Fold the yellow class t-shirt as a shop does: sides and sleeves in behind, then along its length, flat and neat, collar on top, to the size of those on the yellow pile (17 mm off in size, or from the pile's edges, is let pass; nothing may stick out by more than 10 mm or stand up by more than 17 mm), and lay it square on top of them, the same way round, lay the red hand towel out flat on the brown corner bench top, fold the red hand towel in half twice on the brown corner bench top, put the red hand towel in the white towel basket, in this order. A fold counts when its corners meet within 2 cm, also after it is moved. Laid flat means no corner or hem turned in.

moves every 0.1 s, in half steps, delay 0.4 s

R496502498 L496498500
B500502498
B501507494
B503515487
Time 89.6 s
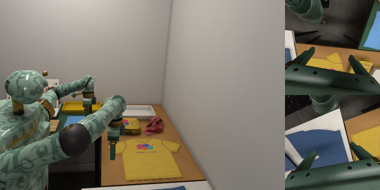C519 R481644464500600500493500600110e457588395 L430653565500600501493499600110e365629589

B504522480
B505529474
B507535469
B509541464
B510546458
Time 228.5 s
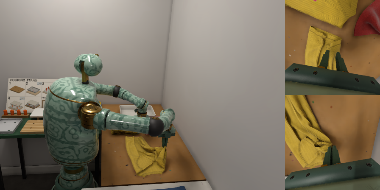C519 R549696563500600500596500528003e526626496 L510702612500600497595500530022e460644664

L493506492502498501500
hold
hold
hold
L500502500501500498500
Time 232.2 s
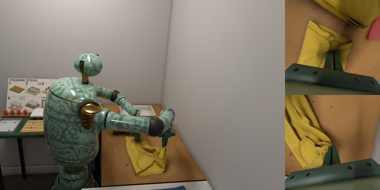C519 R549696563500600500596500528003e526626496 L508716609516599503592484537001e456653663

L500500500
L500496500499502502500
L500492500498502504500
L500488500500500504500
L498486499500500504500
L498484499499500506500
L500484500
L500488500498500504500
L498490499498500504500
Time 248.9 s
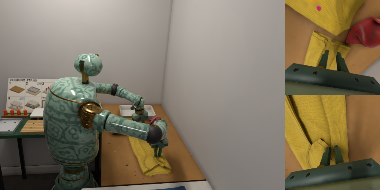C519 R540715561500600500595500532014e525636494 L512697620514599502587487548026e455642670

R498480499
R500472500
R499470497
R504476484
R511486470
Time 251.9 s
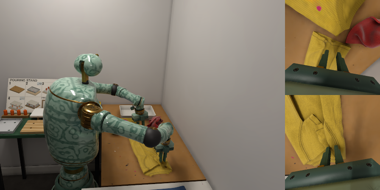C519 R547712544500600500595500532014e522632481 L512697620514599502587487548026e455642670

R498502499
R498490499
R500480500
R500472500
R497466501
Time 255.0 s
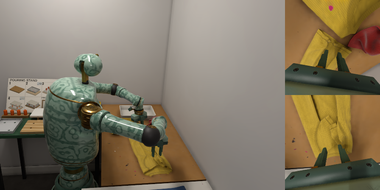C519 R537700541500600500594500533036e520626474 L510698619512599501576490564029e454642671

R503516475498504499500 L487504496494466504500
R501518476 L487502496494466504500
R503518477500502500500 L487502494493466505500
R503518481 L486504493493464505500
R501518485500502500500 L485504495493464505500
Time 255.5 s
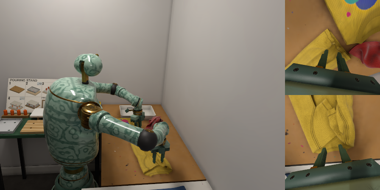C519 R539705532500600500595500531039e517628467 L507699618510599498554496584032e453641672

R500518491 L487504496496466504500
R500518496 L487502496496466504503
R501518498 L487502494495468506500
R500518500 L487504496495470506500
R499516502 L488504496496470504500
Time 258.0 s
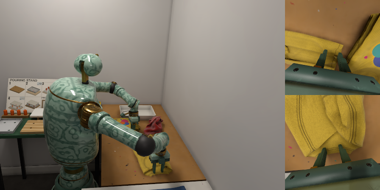C519 R539717527500600500596500529039e515633465 L497702614503599490471510595035e451640674

R504504482
R504504482
R504504484
R504504484
R502504487
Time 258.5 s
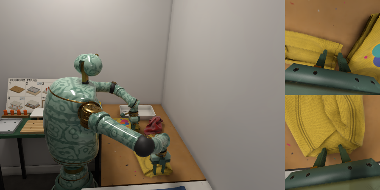C519 R540717524500600500596500529039e514633463 L497702614503599490471510595035e451640674

R502504492
R501504494
hold
R500500496
R501494498
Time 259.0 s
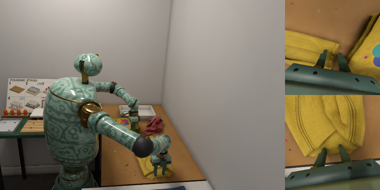C519 R541717521500600500596500529039e513633461 L497702614503599490471510595035e451640674

R501484498
R500474500 L500498500
R498470499
R497470501
R499468511500504500500
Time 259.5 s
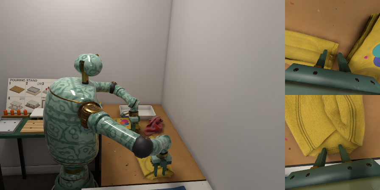C519 R541717520500600500596500529039e512632461 L497702614503599490471510595035e451640674

R500468522500508500496
R503466535500514500500
R504464546500520500497
R503470553500522500500
R503478553500522500500
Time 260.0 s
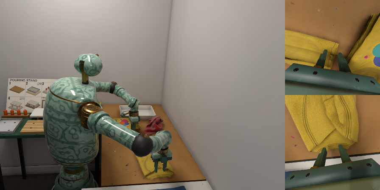C519 R541709521500600500596500527039e512629460 L497702614503599490471510595035e451640674

R504488551500522500500e523494543
R504494551500524500494
R503498553500528500500
R504500555502530501497
R506498556502530501500
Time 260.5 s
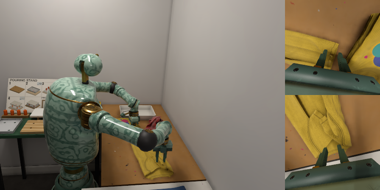C519 R542701534500600500600500509032e518627470 L497702614503599490471510595035e451640674

R505498554501528498500
R503498548501526498500
R503498539500522500497
R503498530500516500500
R501498521501510498500
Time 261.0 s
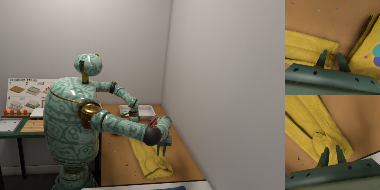C519 R544701549499600500598501482023e523629483 L497702614503599490471510595035e451640674

hold
R499500502500502500500
hold
hold
R501500498500502500500
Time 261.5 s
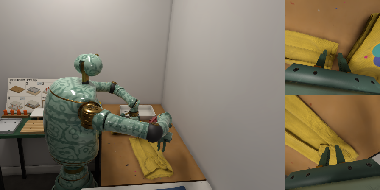C519 R544701558500600500595500467020e525630489 L497702614503599490471510595035e451640674

R501500498500506500500
R500502500500512500500
R499504502500518500503
R499506502500524500500
R500506500500528500500
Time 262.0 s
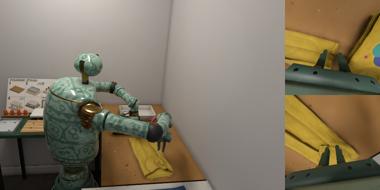C519 R545701558500600500594500465020e525631490 L497702614503599490471510595035e451640674

R500508500501530498500
R501508503501532498500
R501508503500534500500
R502510501500534500503
R500510500500534500500
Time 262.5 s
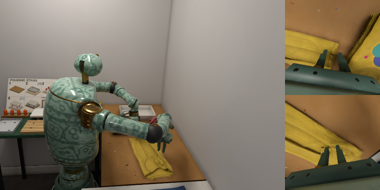C519 R545702558500600500585500447023e525633490 L497702614503599490471510595035e451640674

R500510500500534500500
R499510502500530500500
R499510502500528500500
R500508500500526500500
R500508500500526500500
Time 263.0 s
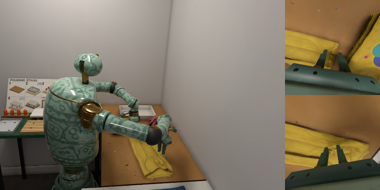C519 R545705559500600500564500423026e524636491 L497702614503599490471510595035e451640674

R500508500501526498500
R500508500501524498500
R498508499500518500500
R498510499500512500500
R500514500500506500500
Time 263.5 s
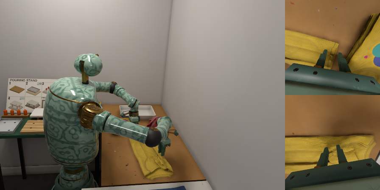C519 R545708559500600500544500410026e524638491 L497702614503599490471510595035e451640674

R500518500
R498522499
R498522499
R500518500
R500512500
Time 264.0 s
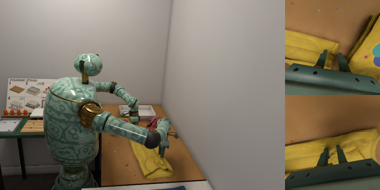C519 R545711559500600500530500404026e523641491 L497702614503599490471510595035e451640674

hold
hold
R500492500
R500478500
R499470502
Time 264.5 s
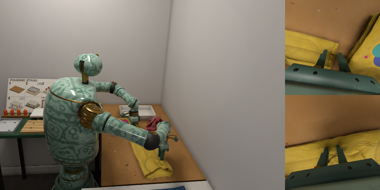C519 R545716559500600500530500404026e523643492 L497702614503599490471510595035e451640674

R497468505
R493480519
R489492535
R485498553
R482500563
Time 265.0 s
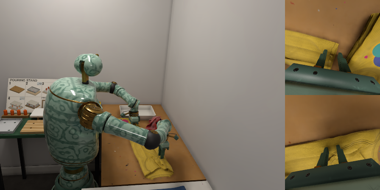C519 R545712559500600500530500404026e523641492 L497702614503599490471510595035e451640674

R483500556
R488500543
R493506523
R496514507
R499522502
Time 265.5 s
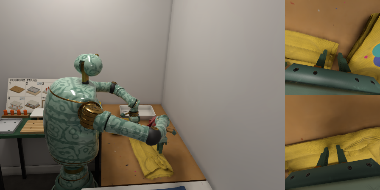C519 R542710570500600500530500404026e524641501 L497702614503599490471510595035e451640674

R500528500
R500526500
R497520501
hold
R498502499
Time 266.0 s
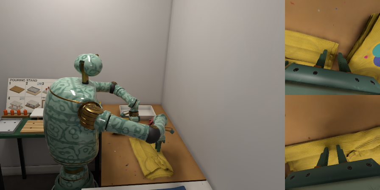C519 R541713576500600500530500404026e524644507 L497702614503599490471510595035e451640674

R498494499
R497480501
R499468502
R498462504
R496466513
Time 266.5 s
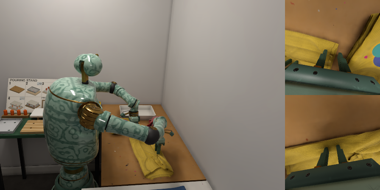C519 R541716576500600500530500404026e523645507 L497702614503599490471510595035e451640674

R494472526498500499504
R489478539496500500500
R486480551494500499503
R486482556492500498500
R485484553
